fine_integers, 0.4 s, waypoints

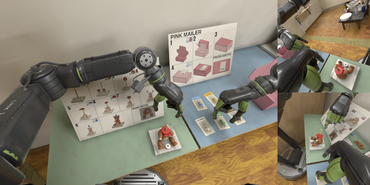R 320 -325 164, -41 11 -91, 26 97 0, 28, tips 15 17 125, 15 77 125, 7 43 74, -10 41 66, -21 39 59. L 338 -108 180, -16 2 -99, 37 93 -4, 44, tips 15 -6 124, 15 -87 126, 6 -44 74, -10 -41 65, -22 -40 58. Base. Head 0 53. Camera 97 -3 627, 60 0 -80, 0 -100 0
31973,-32477,16368,-3516,-26841,-737,2774,1462,1727,12471,1485,7663,12535,661,4340,7436,-978,4059,6619,-2146,3930,5937,33847,-10779,17976,-5681,-29272,222,4405,1515,-646,12413,1498,-8747,12572,643,-4355,7392,-1001,-4063,6525,-2164,-3969,5842,0,0,0,0,9291

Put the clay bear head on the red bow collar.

31952,-32471,16369,-3517,-26842,-731,2805,1470,1708,12471,1460,7719,12529,662,4341,7447,-979,4060,6632,-2127,3931,5941,41885,-5717,30659,-6659,-31152,673,4480,1514,-610,12405,1501,-8772,12572,644,-4310,7322,-1010,-4035,6493,-2124,-3874,5985,3,-2,1,5,9291
